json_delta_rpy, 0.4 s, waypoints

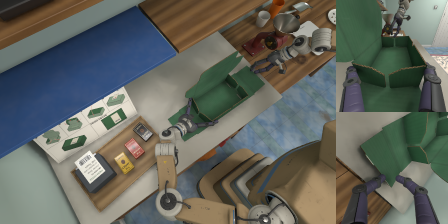R 510 -236 901, 32 52 -79, 41 68 61, 22, tips 0 -23 148, 0 16 146. L 482 112 901, 11 -96 -24, -99 -12 -1, 126, tips 0 76 145, 0 -90 139. Base. Camera 249 485 1874, 31 -22 -93, -57 -82 0

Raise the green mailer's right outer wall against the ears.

{"right": {"position": {"x": -1.7, "y": 35.5, "z": 20.2}, "rotation": {"roll": 0.3, "pitch": -0.1, "yaw": 5.7}, "grip": 0.08, "thumb": {"thumb_x": 0.0, "thumb_y": 12.0, "thumb_z": -3.5}, "index": {"index_x": 0.0, "index_y": 0.3, "index_z": -0.2}}, "left": {"position": {"x": -1.0, "y": -4.2, "z": -0.4}, "rotation": {"roll": -0.2, "pitch": 0.2, "yaw": -0.3}, "thumb": {"thumb_x": 0.0, "thumb_y": -4.3, "thumb_z": 1.9}, "index": {"index_x": 0.0, "index_y": 8.8, "index_z": 5.3}}, "base": {"forward": 0.0, "left": -0.1, "turn_left": 0.0}}
